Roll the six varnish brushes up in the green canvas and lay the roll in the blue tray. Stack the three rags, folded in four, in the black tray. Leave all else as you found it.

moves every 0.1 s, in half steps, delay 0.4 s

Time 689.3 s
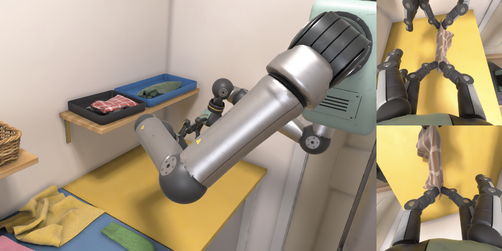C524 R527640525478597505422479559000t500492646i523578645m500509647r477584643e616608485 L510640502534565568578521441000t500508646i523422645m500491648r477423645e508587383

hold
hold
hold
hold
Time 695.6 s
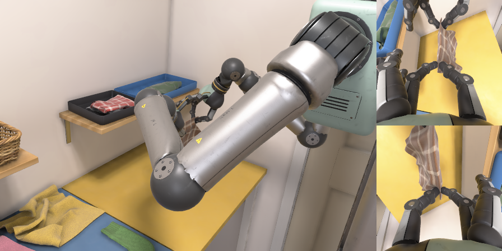C524 R517608520453585525432448552000t500492645i523578645m500509647r477584643e617609500 L499609497516557581568553449000t500508646i523422645m500491648r477423645e504578367

R470430493509500514500 L470430493510500512500e482470486
R468432497508500511500 L466432496508500511500
R464434499507500508500 L465434497507500508500
R463434501505500507500 L464434499507500508500
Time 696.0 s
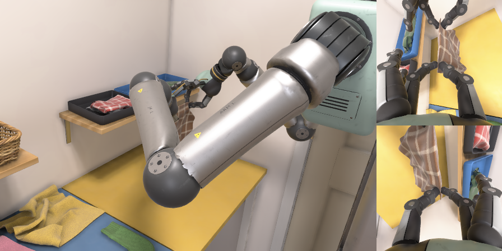C524 R510593518445577532439437547000t500493645i523578645m500509647r477584643e608606507 L493594495511552585562563453000t500508646i523422645m500491648r477423645e501573363

R463432501505500507500 L462432498507500508500
R465434502507500508500 L464436499505500507500
R465436502507500508500 L463436501505500507500
R464440504504500509500 L462440503505500507500
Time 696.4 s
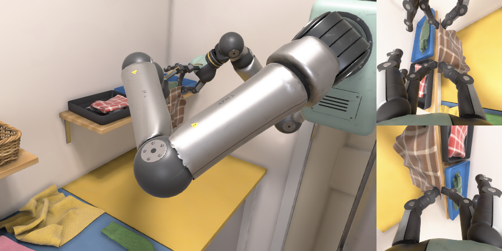C524 R501579517440571535443430544000t500493645i523578645m500509647r477584643e596601510 L484579494508547588557570457000t500508646i523422645m500491648r477423645e497567363

R461446504504500509500 L460444504505500507500
R454454510505500507500 L453454507505500507500
R450464514504500505500 L450466510503500506500
R446472517503500504500 L445472514503500504500
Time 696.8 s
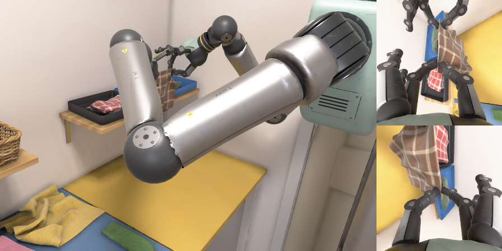C524 R492565518436566538447425540000t500493645i523578645m500510648r477584643e584594513 L475566495505544590553575460000t500508646i523422645m500491648r477423645e493562365

R445476518502498505500 L444476516503498504500
R445476518503498506500 L444478516503498504500
R448478518 L447478515503500504500
R451482519503500504500 L449480516502500505500
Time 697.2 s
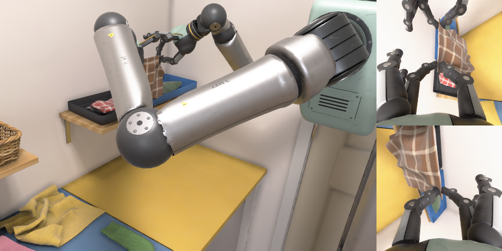C524 R481557520433563541450422538000t500493645i523578645m500510648r477584643e575585518 L464557497504542591550578462000t500508646i523422645m500491648r477423645e490558370

R453486520502500505500 L452484518502500505500
R457492522502500505500 L456492520503498504500
R463500523503500504500 L460500520503498504500
R465506524503500504500 L465506520503500504500
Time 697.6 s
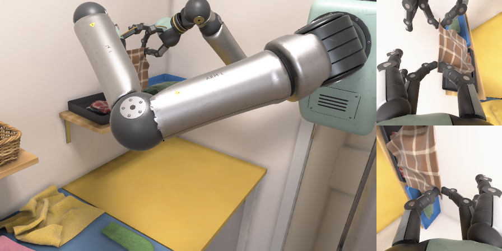C524 R468553523432560541452420536000t500493645i523578645m500510648r477584643e569577523 L451553500503540592548580464000t500508646i523422645m500491648r477423645e486553377

R467508523502500505500 L467508519503500504500
R469510524502500505500 L467508519503498504500
R469510524503500504500 L469510520
R469510524503498504500 L468508522503498504500
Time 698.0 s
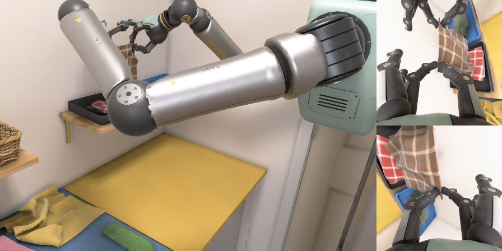C524 R458553528430558543454418535000t500493645i523578645m500510648r477584643e566570528 L441553505502538592546582465000t500508646i523422645m500491648r477423645e484551384

R469510524503498504500 L468508522
R472510523 L470508518501500503500
R475508521501500503500e491470513 L474506515503500504500
R483506516 L483504511
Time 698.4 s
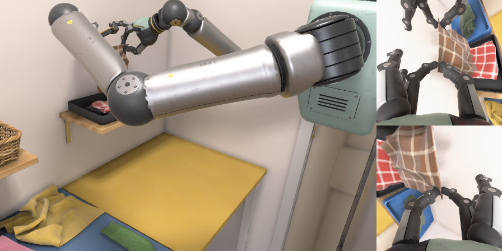C524 R450555532429555544456417533000t500493645i523578645m500510648r477584643e566565533 L433555509501537593544583467000t500508646i523422645m500490648r477423645e483549390

R492504511501500503500 L492502507
L496498503
hold
R505500503 L505498498
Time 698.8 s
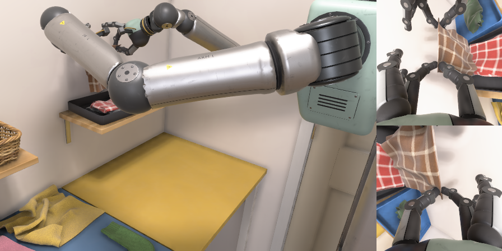C524 R443557536428553544457416532000t500493645i523578645m500510648r477584643e564560535 L426557513500535594543585468000t500508646i523422645m500490648r477423645e482546396

hold
hold
hold
hold
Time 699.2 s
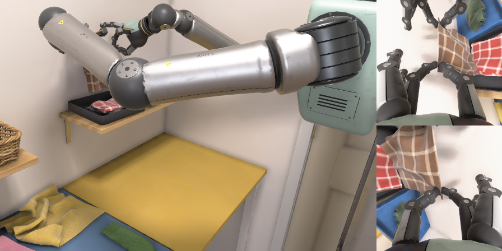C524 R443557537427553544458415532000t500493645i523578645m500510648r477584643e564559536 L425557514500535594543585468000t500508646i523422645m500490648r477423645e482545397

hold
R505504503501500503500 L504500500501500503500
R503506504504500505500 L502502501503500506500
R498508508507500508500 L498506504508500511500
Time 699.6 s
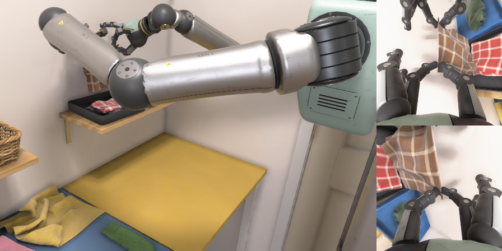C524 R443557537427553544458415532000t500493645i523578645m500510648r477584643e564559536 L425557514500535594543585468000t500508646i523422645m500490648r477423645e482545397

R495510509509500514500 L497510505510500515500
R494514511511500517500 L494514506512498515500
R494516511513500518500 L494514508514498516500
R495516509514500516500 L494514508512500515500
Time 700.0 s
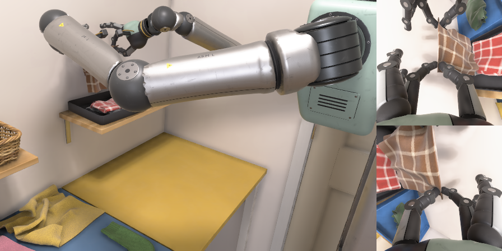C524 R442558537426549546461413529000t500493645i523578645m500510648r477584643e565558539 L425558514499532595539587471000t500508646i523422645m500490648r477423645e482547397

R497518510510500515500 L494514506510500515500
R500520509506500510500 L498516504506500510500
R502520505504500505500 L502516501504500505500
R505520503 L504518500
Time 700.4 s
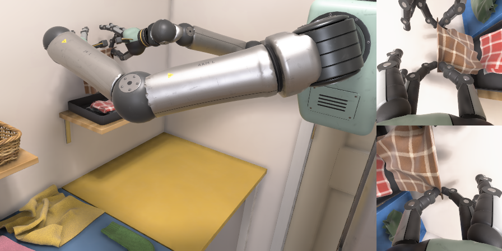C524 R439561539420535550472406521000t500493645i523578645m500510648r477584643e568553546 L422561516495523597528594479000t500508646i523422645m500490648r477423645e484552396

R504518500500500500500 L505520498
R504520500498500499500 L505518498498500499500
R504520500498500499500 L505518498
R506518501497500496500 L506516497497500496500
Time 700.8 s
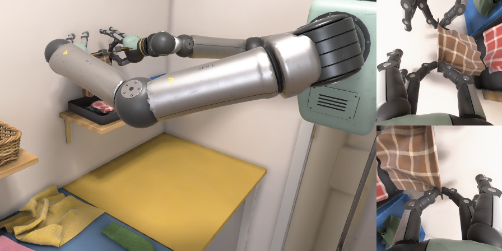C524 R439565540419530551476405518000t500493645i523578645m500510648r477584643e569551547 L421566517494520598524596482000t500508646i523422645m500490648r477423645e485555397

R510518498496500495500 L509516496496500495500
R511516497493500492500 L510514494493498492500
R514514496492500489500 L513514493492498489500
R514514494490500488500 L514514491490500488500
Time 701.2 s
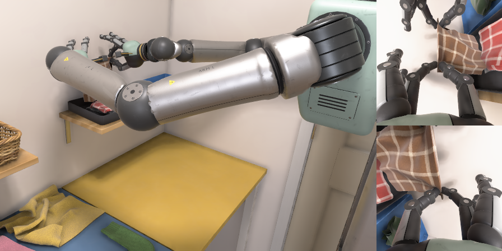C524 R439570540420532550475405519000t500493645i523578645m500510648r477584643e569553547 L422570516495521598525595481000t500508646i523422645m500490648r477423645e485556397

R513512493490500488500 L515514490490500488500
R513512493492500489500 L512512490490500488500
R514512496491500491500 L511510492491500491500
R510508498493500492500 L509506496494500494500
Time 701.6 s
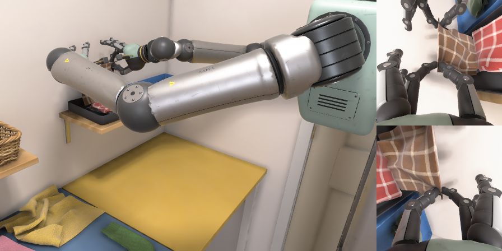C524 R441574538422540548468409525000t500493645i523578645m500510648r477584643e570558545 L424574515496527596532591476000t500508646i523422645m500490648r477423645e485556397

R509504500 L508502498496500495500
hold
R506498501 L505496498
hold
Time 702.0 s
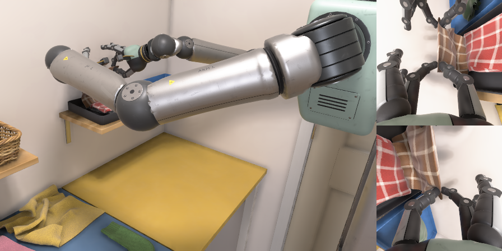C524 R442577537425548545462413529000t500493645i523578645m500510648r477584643e570561542 L425577514498532595539588471000t500508646i523422645m500490648r477423645e485555396

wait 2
R506496501498500499500 L506496497498500499500
R508496498496500495500 L509496496497500496500
R513498493495500493500e493504487 L514496491497500494500
R519498490493500492500 L518496487493500492500
